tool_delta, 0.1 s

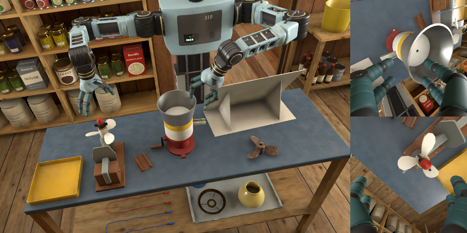R -376 693 846, 0 100 0, -53 0 -85, 112, tips 18 -76 125, 19 76 125, -19 76 125, -19 -76 125. L 44 670 818, -49 87 5, -87 -49 11, 49, tips 18 33 131, 19 -33 131, -19 -32 131, -19 32 131. Base. Camera 1783, -5 68 73, 100 8 0

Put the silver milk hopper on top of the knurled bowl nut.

R500500500500500500500i500501499m500501499r500500500 L480451460524499500501t500501500i500500500m500499500r500501500 B500500500
